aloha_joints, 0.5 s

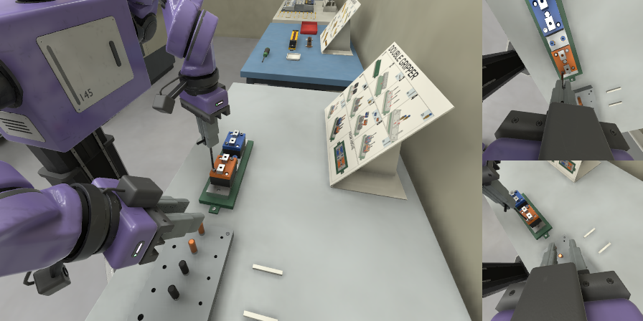R joints 151 95 32 126 -49 -67 -17, 449 -249 187, 33 63 -71, 88 -47 -1, 26. L joints 150 -11 44 99 -3 -63 134, 406 -47 171, 3 4 -100, 87 -49 0, 4. Torso joints 772. Base. Camera 580 -408 471, -20 71 -68, 96 27 0
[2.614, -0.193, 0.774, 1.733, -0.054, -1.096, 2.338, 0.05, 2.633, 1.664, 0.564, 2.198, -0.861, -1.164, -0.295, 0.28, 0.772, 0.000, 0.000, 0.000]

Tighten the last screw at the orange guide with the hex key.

[2.601, -0.205, 0.766, 1.732, -0.061, -1.079, 2.348, 0.00, 2.633, 1.663, 0.564, 2.198, -0.861, -1.163, -0.295, 0.28, 0.772, 0.000, 0.000, 0.000]
